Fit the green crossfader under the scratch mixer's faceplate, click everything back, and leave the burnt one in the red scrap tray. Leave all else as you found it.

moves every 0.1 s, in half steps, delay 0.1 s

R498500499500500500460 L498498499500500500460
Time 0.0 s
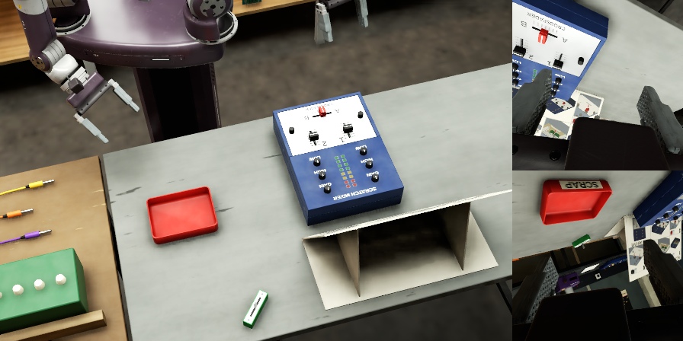C555 R409822512566564460566476571094e369719554 L544812578520591464586501550094e490707587

R498500499503504499460 L493500490504510500460
R498500499508508497460 L487504475510524498463
R499502497517518492475 L483508464512532497500
R499506497526530485500 L480508461513534495500
R498508495532538481500 L481506463513534495500
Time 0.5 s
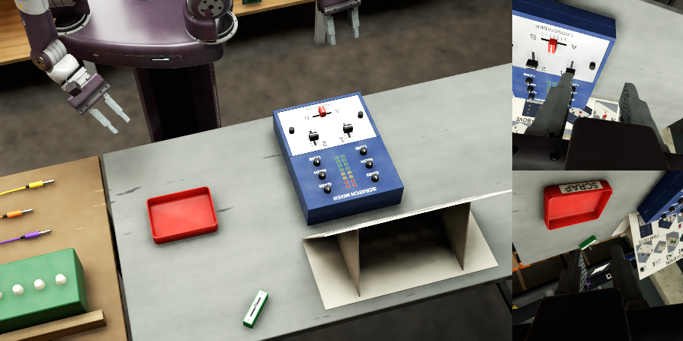C555 R409822512564565460572467561029e369718553 L542813572515593468594496534052e490706584

R498508495535544480500 L482506466513534495500
R497510497537548479500 L482506466512534497500
R497508497537548479500 L482506466511534496500
R496510498537548479500 L485506465510536493500
R498510499537548479500 L485506465510536493500
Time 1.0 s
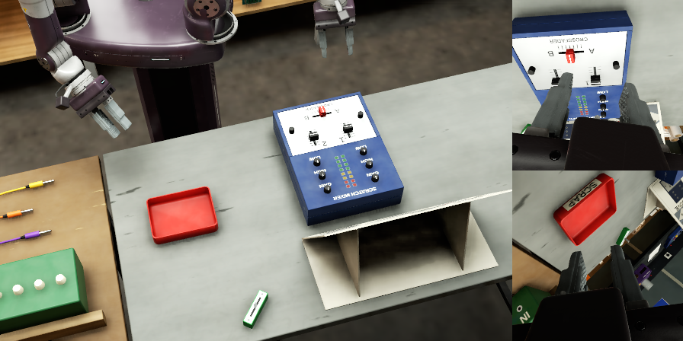C555 R409825510559568456578439511029e371719551 L538816563510596475599489501052e489706578

R499510497536548479500 L485506465510534493500
R496510498536548479500 L484506467509534495500
R496510498534550478500 L484506467509536495500
R496510498534550478500 L485506465510536493500
R496510498534550478500 L485506465508536492500
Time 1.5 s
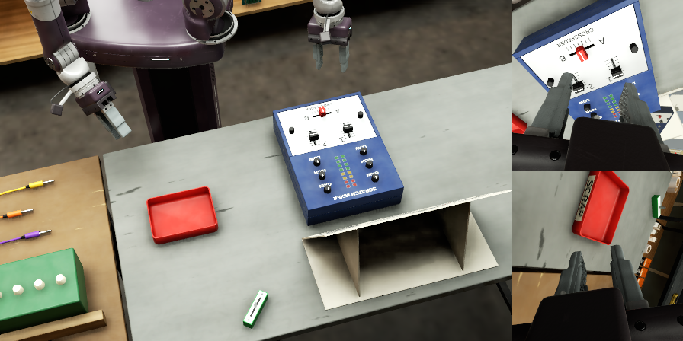C555 R409828510553571454556430456029e375719549 L534818553509598482593486466052e489706573

R496510500534550478500 L485506465506534492500
R497510503531552479500 L484506467506534492500
R497512503531552479500 L485506465507536494500
R497512503531552479500 L485506465505536493500
R496510500529552478500 L486506463506536492500
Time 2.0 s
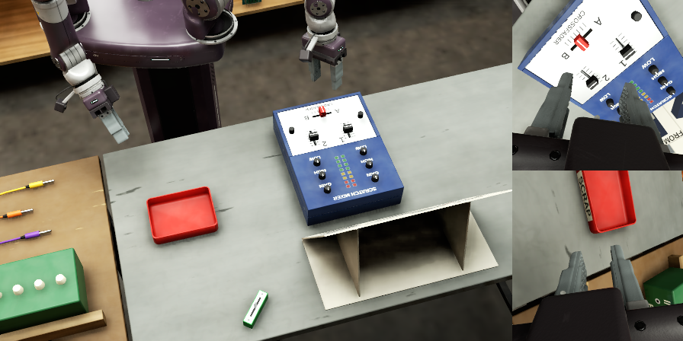C555 R408831510546575453510443418029e378720547 L531820543510599486575483436052e489707567

R495510502529552480500 L485506465506536492500
R495512502529554480500 L486506463504536491500
R494510504527554479500 L484506462503536493500
R494510504525554478500 L484506462503534493500
R496512505525554478500 L484506462501534492500
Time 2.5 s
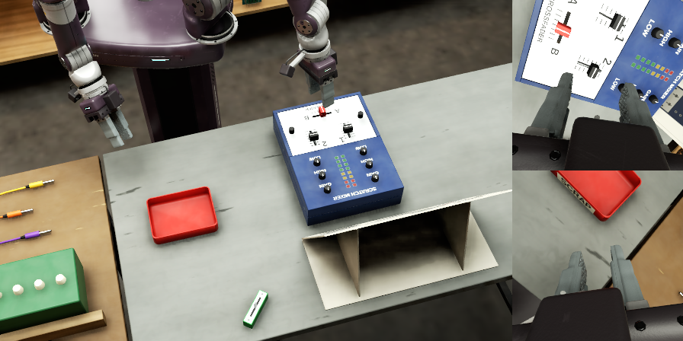C555 R408835510537580453457470415029e382720546 L527823532513598488548483414052e488708561

R496512505525556478500 L485506460502536490500
R493510506521550481500 L485506459502536490500
R494508504517542486500 L484508458501536492500
R497504503514532489500 L483508460501536492500
R498502504508522492500 L484508458500536491500
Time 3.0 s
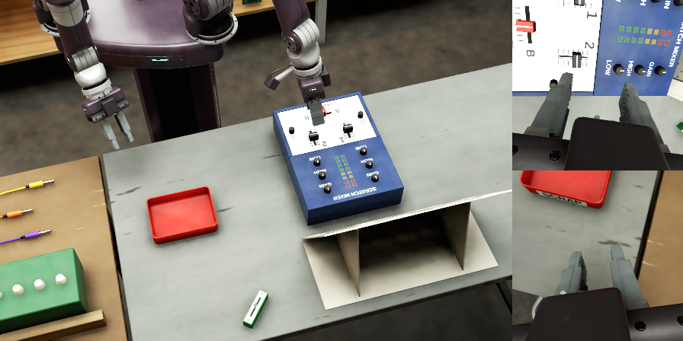C555 R407838511530584454418498443029e386721546 L523826520518597485511483402052e487711553

R497500503503510497500 L483508455500536491500
R497500503 L483508455498536490500
L480508456498536490500
R497500501500500500500 L481510454498536490500
L480510452498536490500
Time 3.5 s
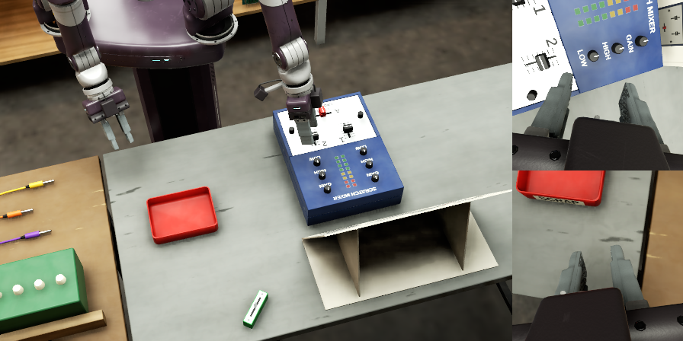C555 R407838511529584454415500447029e386721546 L519828507520595478476483404052e486714546

L480510452498536490500
L480512452497536492500
L478512451495536491500
L478512451495536491500
L479512449493534490500
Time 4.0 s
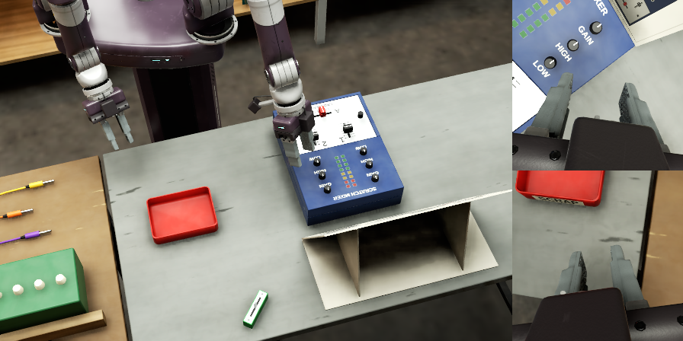C555 R407838511529584454415500447029e386721546 L515832494520593470446485417052e485717540

L477514448493534490500
R498498504 L477514448493536490500
L478514446492536492500
L478514446491536492500
L476514446491536492500
